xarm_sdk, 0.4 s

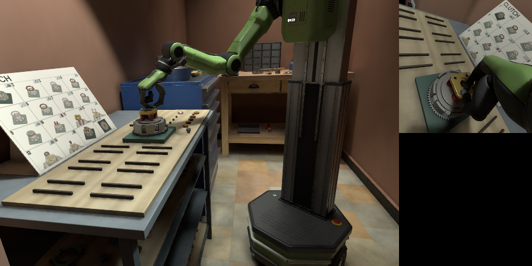R 691 -228 931, 0 0 -100, 98 -19 0, 0, tips 14 35 107, 19 53 108, 6 45 70, -10 42 62. Base. Camera 1143 555 1121, -62 -72 -31, -75 66 -5
arm.set_servo_cartesian([691.1, -227.6, 931.2, -179.8, -0.1, 79.3])
arm.set_gripper_position(0)
arm.move_thumb(13.8, 34.9, 106.6)
arm.move_index(18.9, 53.4, 108.0)
arm.move_middle(6.1, 44.7, 69.7)
arm.move_ring(-10.2, 41.6, 62.2)
base.move(0.0, 0.0, 0.0)

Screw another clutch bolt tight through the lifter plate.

arm.set_servo_cartesian([691.4, -224.8, 930.6, -179.8, -0.3, 79.4])
arm.set_gripper_position(44)
arm.move_thumb(17.1, 32.1, 105.1)
arm.move_index(20.3, 59.8, 107.7)
arm.move_middle(6.0, 44.8, 69.8)
arm.move_ring(-10.1, 41.6, 61.9)
base.move(0.0, 0.0, 0.1)
